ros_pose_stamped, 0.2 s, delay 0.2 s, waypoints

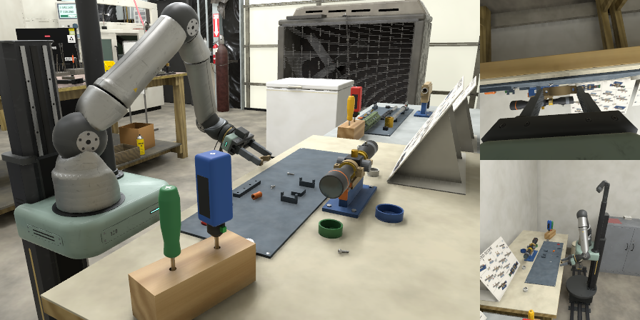R 266 470 31, 90 1 -43, 0 100 2, 65. Base. Camera 791 -551 378, -49 82 -30, 86 51 -2
pose: {position: {x: 0.2661, y: 0.4699, z: 0.0312}, orientation: {x: 0.003, y: 0.846, z: 0.009, w: 0.533}}
gripper: {position: 0.0653}
base: {forward: 0.0000, left: 0.0000, turn_left: 0.000}

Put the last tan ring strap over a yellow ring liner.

pose: {position: {x: 0.3345, y: 0.4537, z: 0.0623}, orientation: {x: 0.159, y: 0.892, z: 0.093, w: 0.413}}
gripper: {position: 0.0553}
base: {forward: -0.0001, left: 0.0003, turn_left: 0.000}
